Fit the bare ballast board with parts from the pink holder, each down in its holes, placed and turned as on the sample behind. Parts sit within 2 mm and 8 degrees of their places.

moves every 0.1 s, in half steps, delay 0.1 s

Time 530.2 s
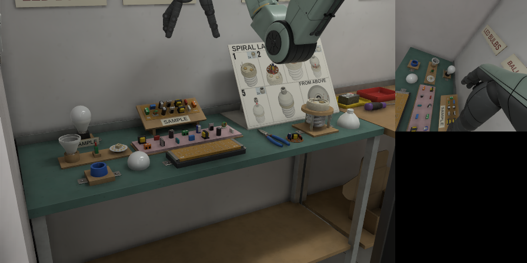C522 R493533537500600500400500500115t519487648i527625649m505626650r484626645e552532483

hold
B495500500
B484500500
B470500500
B462500500
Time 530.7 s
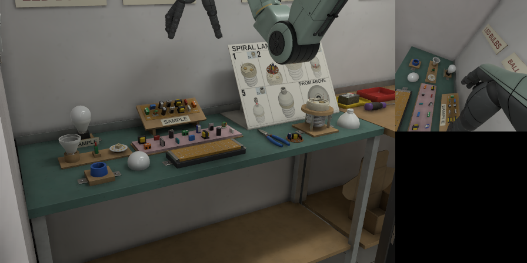C522 R496534536501600500400501500115t519487648i527625649m505626650r484626645e555532483

B462500500
B470500500
B483500500
hold
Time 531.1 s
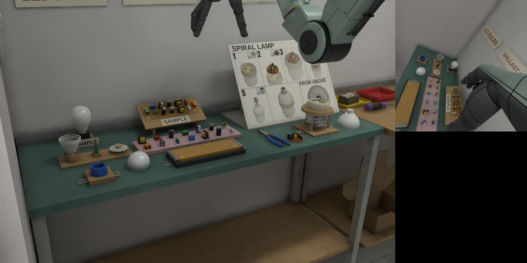C522 R514533536499600500400499500115t519487648i527625649m505626650r484626645e570532483

hold
hold
hold
hold
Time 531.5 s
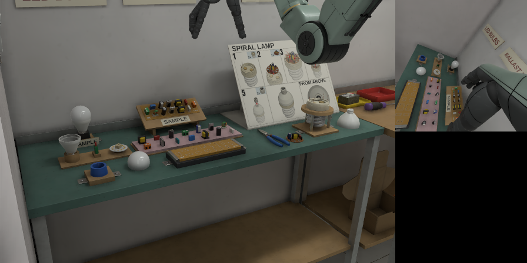C522 R512534536500600500400500500115t519487648i527625649m505626650r484626645e572532483

hold
hold
hold
hold
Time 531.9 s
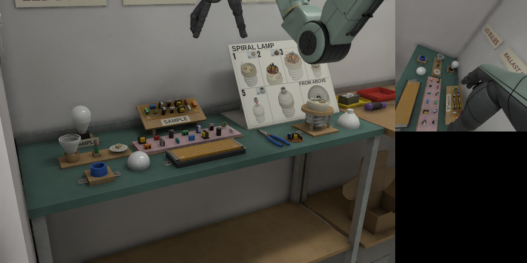C522 R512533536500600500400500500115t519487648i527625649m505626650r484626645e572532483

hold
Rm500498500
Ri497500500m500477498r500488501
Ri495500500m501448482r500451492
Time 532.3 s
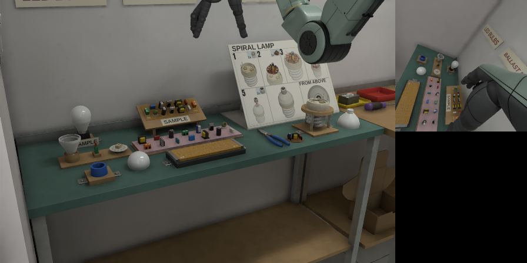C522 R513533536500600500400500500115t519487648i527625649m505624650r484626645e572532483

Ri493500499m502435455r502430465
Rm502453450r503440438
Rm502480464r504472445
hold
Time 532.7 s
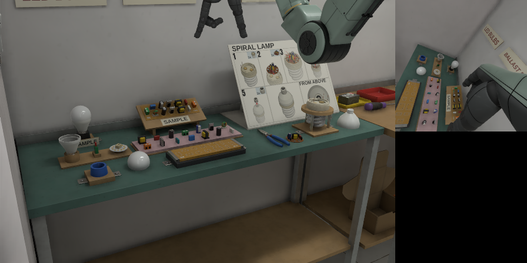C522 R512533536500600500400500500081t519487647i520621650m507555603r487550598e572532483

Rm500498492r500500491
Ri499500500m500500494r500500497
R506512492508504499500t500503501i500497500m500500496
R518528478520508497500t500507501i500494500
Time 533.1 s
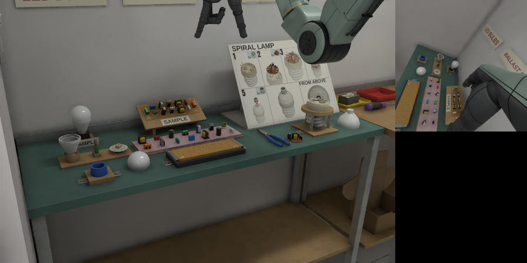C522 R513534537500600501400500501080t520487648i519620650m508553590r487549580e572532483

R528540468526512494500t500510501i500491500
R529544467529514494500t500511500i500491500
R529548467530514492500t500510500i500490500
R529548467529514491500t500510500i500490500
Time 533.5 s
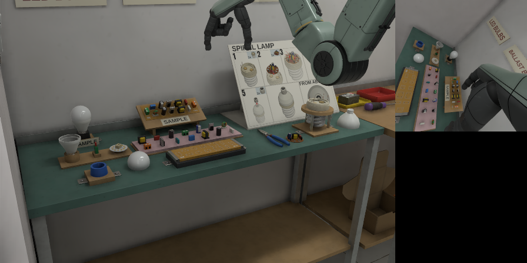C522 R519543531505598521401503511062t520499649i520609650m508553590r487549580e577541468

R528548468529514491500t500511500i500489500
R528548468530514489500t500511500i500489500
R529548467528514488500t500511500i500489500
R528548468528514488500t500510500i500489500
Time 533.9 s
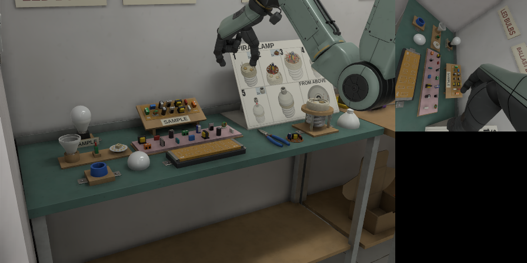C522 R525553525516590541403507523043t520512649i520595650m508553590r487549580e586548446

R525546472528512488500t500510500i500489500
R524542473524510488500t500510500i501489500
R516528482516508492500t500510500i500494500
R506512492t500510500i500496500
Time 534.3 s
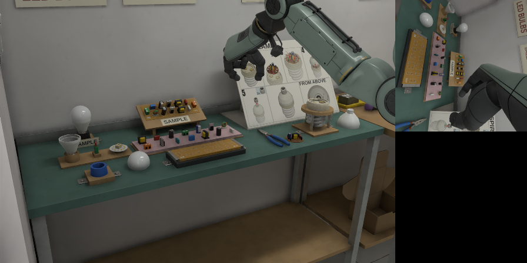C522 R532562519528579555406510533024t520524649i520582650m508553590r487549580e599550429

Rt500501499i500495499m500500499
Rt500504499i501491498m500500496r500500497
R499500502t500501500i500499500m499500500r499500500
R490516510494504505500t500503501i500500501m500500501r500500501
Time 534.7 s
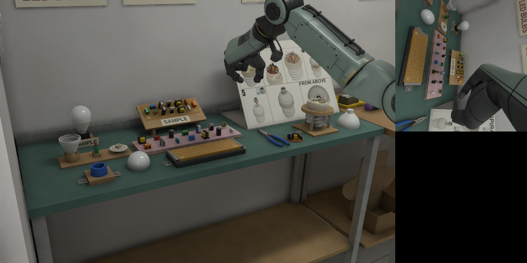C522 R532563519528578556406510534014t520530648i521575649m508552587r487549578e601550427

R478540524481512513500t500503501
R468560538469518522500t500501500
R459574547463520530500t500505499i501495499m500500499r500500499
R458580548461522534500t500502500i500499500m500500501r499500500
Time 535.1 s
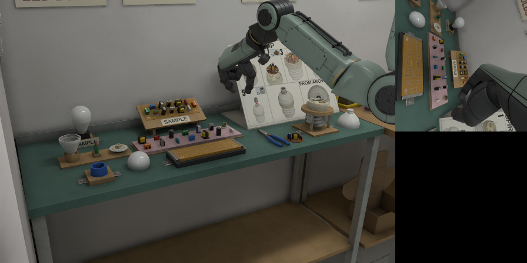C522 R526574524523589539409505542012t520533649i521577650m508552589r487549580e596550432

R460580545464522536500i500501500r499500500
R465576541469522537500m500500501r500500501
R471568536470520535500
R480562525480514525500
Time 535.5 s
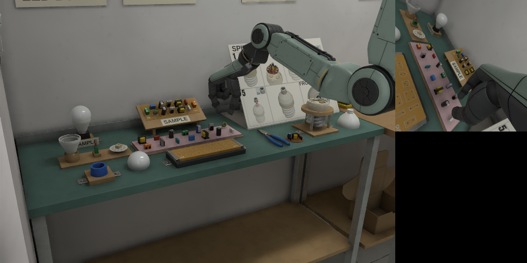C522 R517592533502599510418496557010t520535649i521577650m508552590r486549580e590549442

R487558515
R492542504500502503500
R498516499
R501502498502500501500
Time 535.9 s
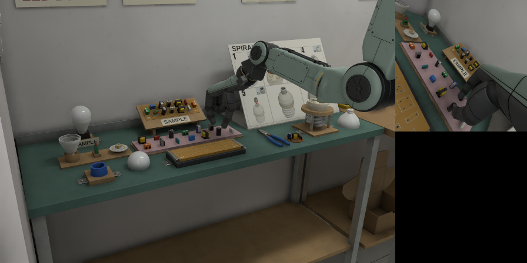C522 R514602535495600503421494561010t520535649i521577650m508552590r487549580e588549445

R500500500
hold
R500506500
R500512497
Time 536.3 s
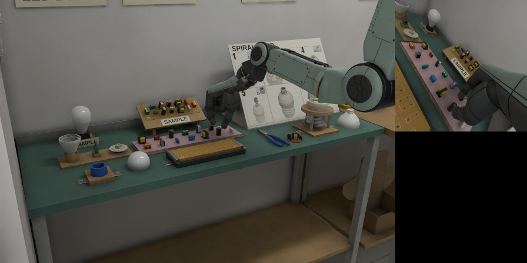C522 R514602536494600504421493561010t520535649i521577650m508552590r487549580e588549445

R501516496
R501518496
R501514496
hold
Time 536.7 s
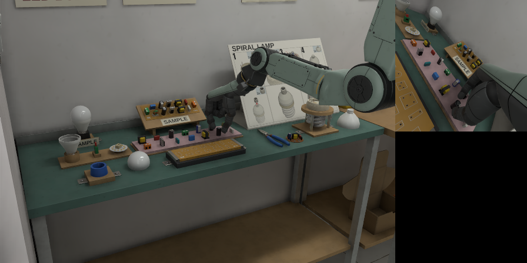C522 R514606535494600504421493561010t520535649i521577650m508552590r487549580e589549445

hold
Rt500502500i500499500
Rt500505500i500496500
Rt499506500i500495500
Rt499506500i500495500
Rt500506500i501494500
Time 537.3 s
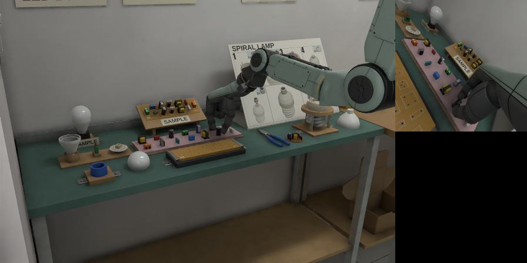C522 R514606534494600504421493561005t520539649i521574650m508552590r487549580e589549444

Rt500503499i500497499r500500499
Rt501506498i501494498m500500498r500500498
Rt501510496i501491496m500499496r500500496
Rt501511497i501490497
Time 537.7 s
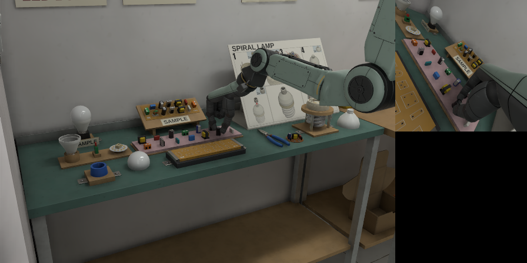C522 R514606534494600504421493561002t519540649i521572650m508552589r487549579e589549444

Rt501511497m500500496r500500496
Ri502490497m500500496r500500497
Rm500500496r500500497
Rt502511497m500500496r500501497
